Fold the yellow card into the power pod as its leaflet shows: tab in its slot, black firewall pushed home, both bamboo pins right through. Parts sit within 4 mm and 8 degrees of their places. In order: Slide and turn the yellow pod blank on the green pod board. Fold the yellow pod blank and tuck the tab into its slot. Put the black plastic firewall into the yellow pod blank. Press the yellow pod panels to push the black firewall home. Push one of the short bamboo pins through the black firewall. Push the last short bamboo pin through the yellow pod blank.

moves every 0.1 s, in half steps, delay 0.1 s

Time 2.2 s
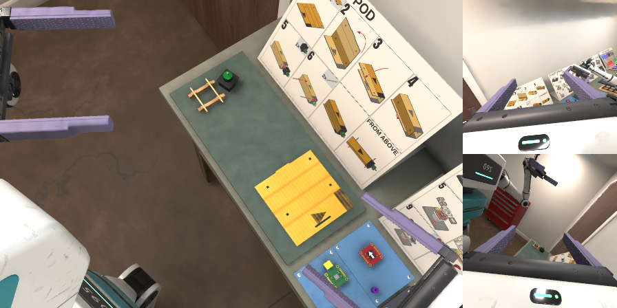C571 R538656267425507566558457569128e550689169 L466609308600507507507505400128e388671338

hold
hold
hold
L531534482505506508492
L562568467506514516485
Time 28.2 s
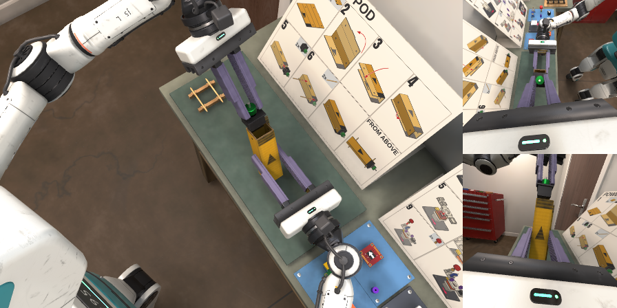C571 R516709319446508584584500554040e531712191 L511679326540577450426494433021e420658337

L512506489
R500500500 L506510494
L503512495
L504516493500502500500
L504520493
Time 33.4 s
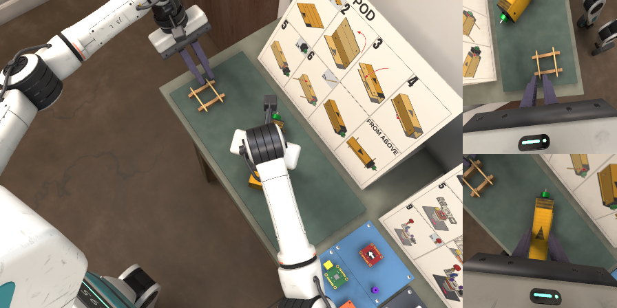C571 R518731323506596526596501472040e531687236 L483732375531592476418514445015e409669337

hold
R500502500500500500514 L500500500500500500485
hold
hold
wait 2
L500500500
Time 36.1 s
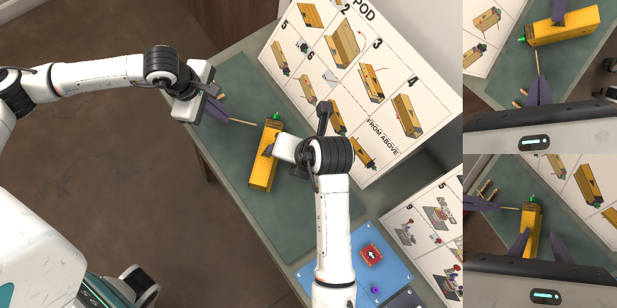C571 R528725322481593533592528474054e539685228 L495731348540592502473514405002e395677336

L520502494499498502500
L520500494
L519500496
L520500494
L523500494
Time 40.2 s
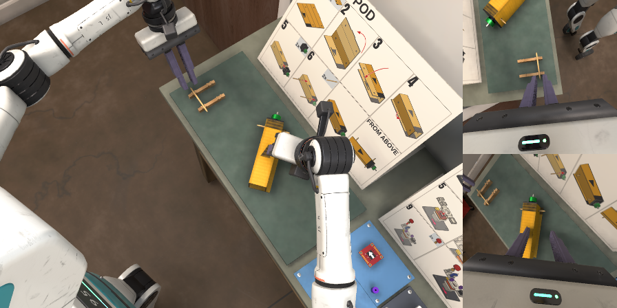C571 R528725322481593533592528474054e539685228 L473730368521593469417500445015e404668338

L500516500
hold
hold
L499500502500500500485
L499500502
hold
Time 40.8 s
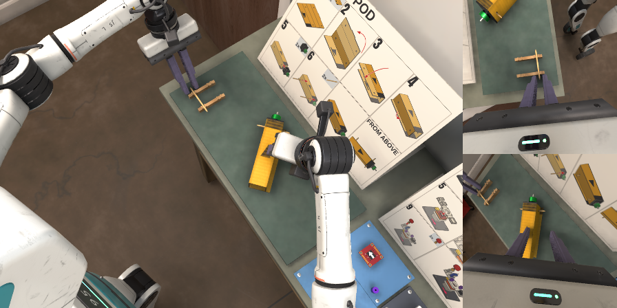C571 R528725322481593533592528474054e539685228 L473732368521593469417500444015e404669338

hold
hold
hold
L501496498
L505474489500496500500
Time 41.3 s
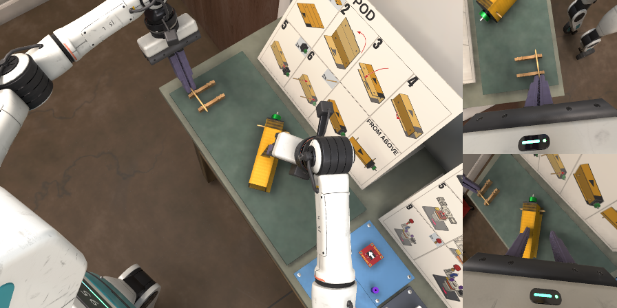C571 R528725322481593533592528474054e539685228 L473732368521593469417500444002e404669338

L508456474500490500500
L514468449500480500500
L519492427500472500500
L521502416498468499500
L522504414497468498500e459526490
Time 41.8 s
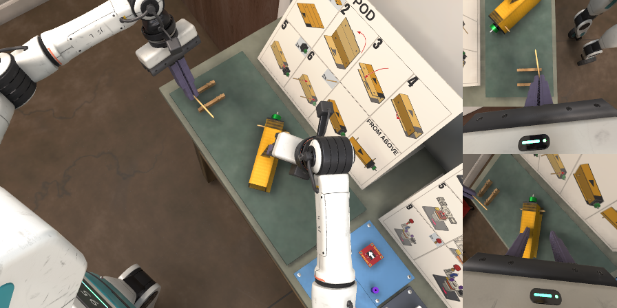C571 R528725322481593533592528474054e539685228 L476726355526593474428501431002e391671338

L521504416497468501500
L521504416497468501500
L521504416498468499500
L520504418498468499500
L521504420498468499500
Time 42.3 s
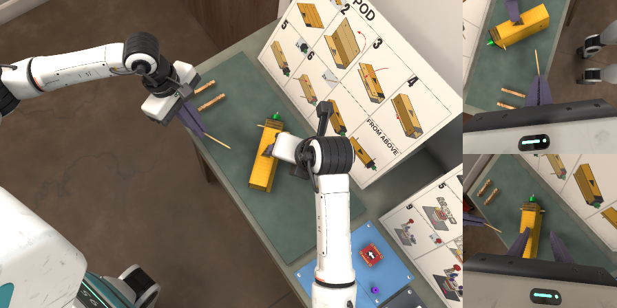C571 R528725322481593533592528474054e539685228 L482727332533593483453501412002e386676336

L524506427498470499500
L524516449499478502500
L522522474499486502500
L515516488498492499500
hold
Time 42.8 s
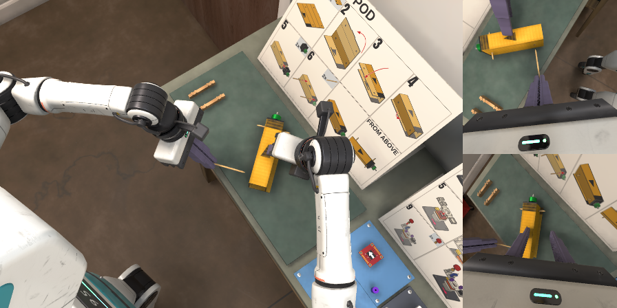C571 R528725322481593533592528474054e539685228 L488730318536593489472500404002e390680335

hold
L501500503
L502500501
L507500500
L512500500502502501500
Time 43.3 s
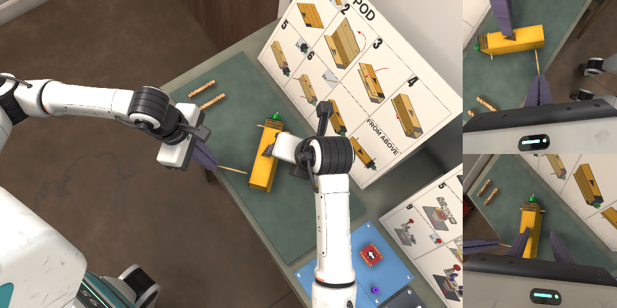C571 R528725322481593533592528474054e539685228 L489731318537592489473500404002e391680335

L513500499
L515498495
L520498494
L522500495
L523500494
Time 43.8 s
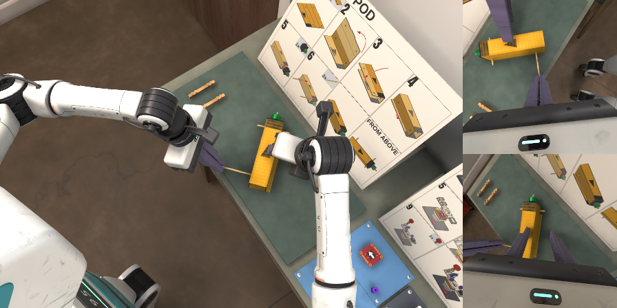C571 R528725322481593533592528474054e539685228 L493730317536593490472500404002e396681335

L523500494
L526502493
L526500493
L526500493
L525500495
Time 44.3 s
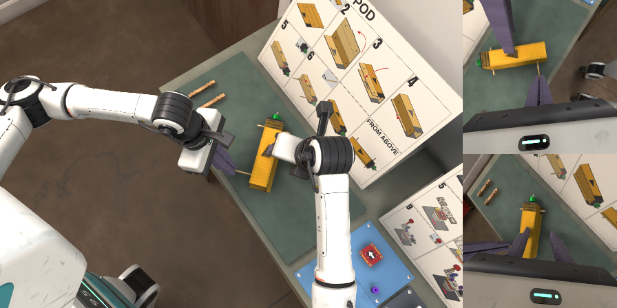C571 R528725322481593533592528474054e539685228 L500731315536593490472500404002e404681334

L525500495
L523500494
L515500495
hold
hold
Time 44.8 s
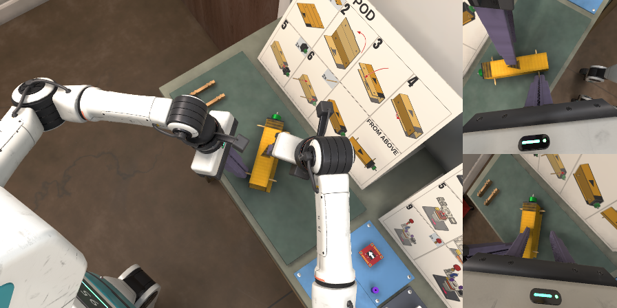C571 R528725322481593533592528474054e539685228 L505731313536593490472500404002e408681333

hold
L500500500500500500513
hold
hold
hold
hold
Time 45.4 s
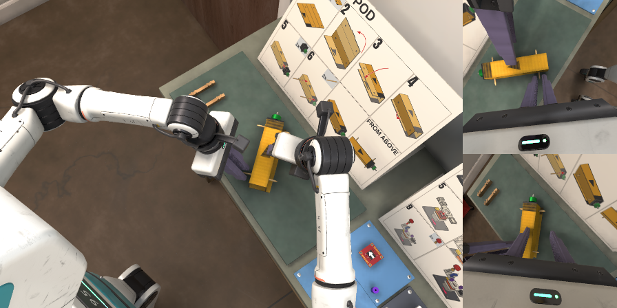C571 R528725322481593533592528474054e539685228 L505731313536593490472500404015e408681333

hold
R501490498 L488492504
R501468496 L467476510
R502446482 L452454514498500499513
R506438461 L447434516
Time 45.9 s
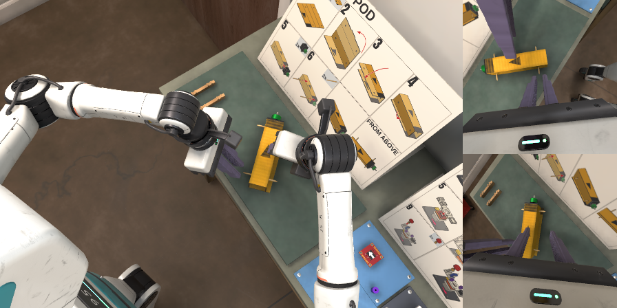C571 R528719320482593532592527474054e541683228 L499725315536593490472500404015e402679335

R509438449 L451422513500500500524
R512438441 L451420513
R509452453 L460438510
R503478478 L481470504
hold
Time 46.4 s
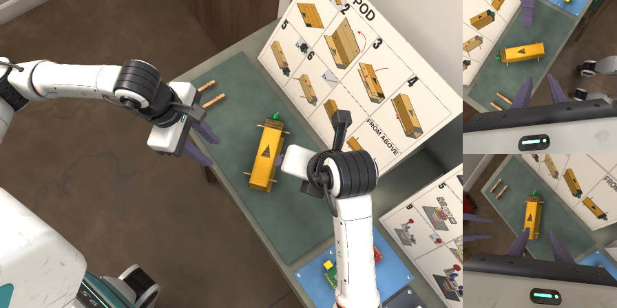C571 R530706308482593533593527474054e547681221 L488708318537592490472501404039e394671338

hold
R500500500
hold
hold
hold
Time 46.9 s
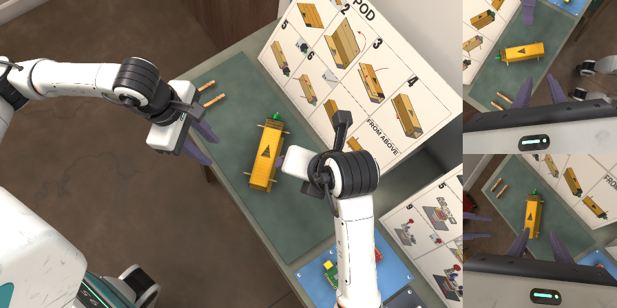C571 R530706308482593532592527474054e547681221 L488708318536593490472500404039e394671338

hold
hold
hold
hold
